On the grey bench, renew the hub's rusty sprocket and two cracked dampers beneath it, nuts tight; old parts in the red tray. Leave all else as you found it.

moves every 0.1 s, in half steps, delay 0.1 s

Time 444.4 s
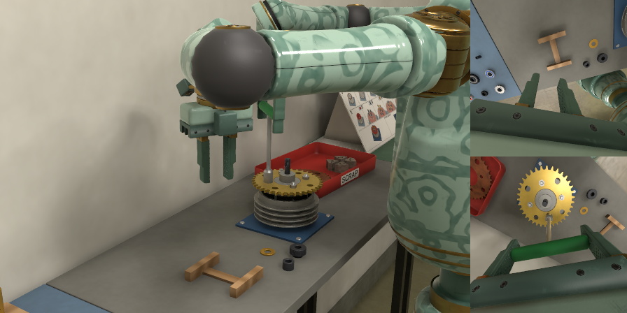C518 R517580554499600501523501403103e568535605 L492586491500600501590500544032e498526418

hold
hold
R500498498
hold
hold
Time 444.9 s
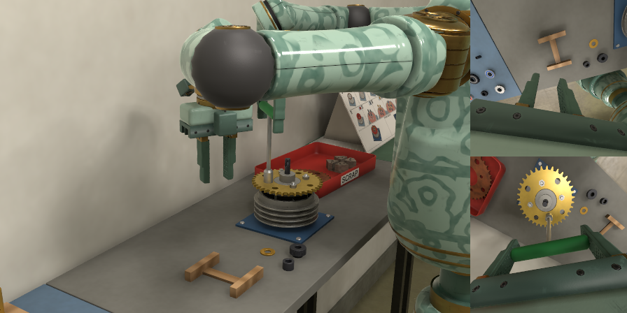C518 R517580554499600501523501403103e568535605 L492587491500600501590500544032e498526418

R502498500500512500500
R502498500500528500500
R502498498500538500500
R500498498500540500500
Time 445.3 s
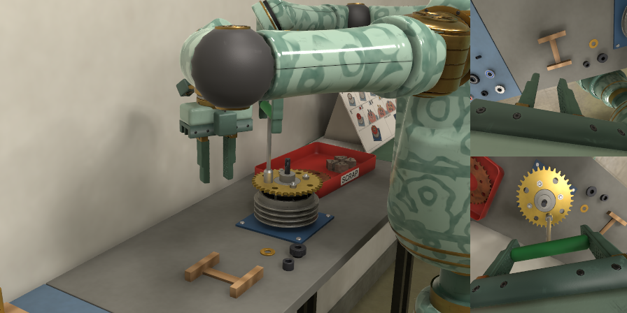C518 R517580554499600501517501402103e568534605 L492587491500600501590500544032e498526418

R500498498500540500500
R501498496500542500500
R501498496500542500500
R501498496498542500500
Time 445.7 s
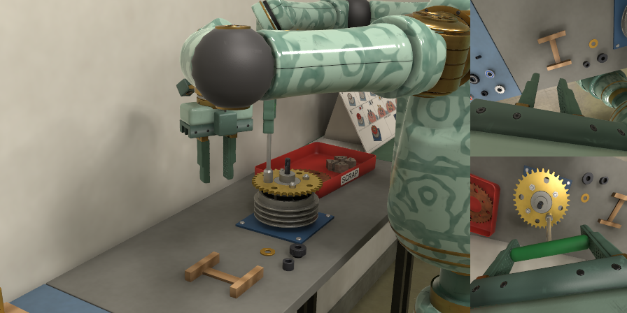C518 R517580554499600502490501401103e568531605 L492587491500600501590500544032e498526418

R503498496498544500500
R503498496498542500500
R501498496498534500500
R501498496498526500500
